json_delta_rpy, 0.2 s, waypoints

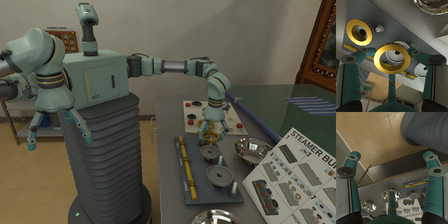R 368 -265 316, 0 0 -100, 0 100 0, 142, tips 0 -82 147, 71 41 147, -71 41 147. L 522 275 147, 0 0 -100, 93 37 0, 78, tips 0 47 146, 41 -24 146, -40 -23 146. Base. Camera 919 -395 641, -63 63 -45, 70 72 2

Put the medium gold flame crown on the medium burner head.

{"right": {"position": {"x": -0.3, "y": 0.2, "z": 0.3}}, "left": {"position": {"x": 18.6, "y": -17.5, "z": -23.3}, "rotation": {"roll": -0.1, "pitch": -0.5, "yaw": 0.6}, "grip": 0.44, "thumb": {"thumb_x": 0.0, "thumb_y": -9.9, "thumb_z": -1.2}, "index": {"index_x": -13.9, "index_y": 8.2, "index_z": -2.2}, "middle": {"middle_x": 13.8, "middle_y": 7.1, "middle_z": -2.0}}}
